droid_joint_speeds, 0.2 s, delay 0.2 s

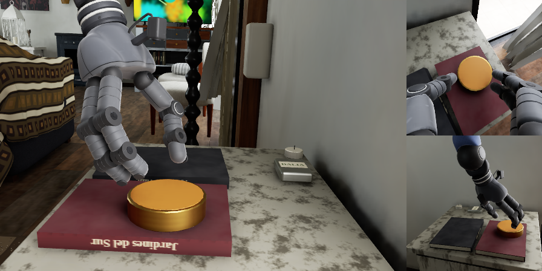R joints 0 126 -41 133 -50 -24 -72, 360 -770 89, 7 -49 -87, -97 -25 6, 75, tips 0 -50 177, 15 48 179, -15 47 178. Torso joints 444. Camera 99 -1130 238, 67 69 -26, 73 -69 4

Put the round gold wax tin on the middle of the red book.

[0.15, 0.05, -0.15, -0.16, 0.13, 0.29, -0.30, 0.20, 0.000, -0.018, 0.001, 0.000, 0.018, 0.001, 0.000, 0.018, 0.001, 0.000]
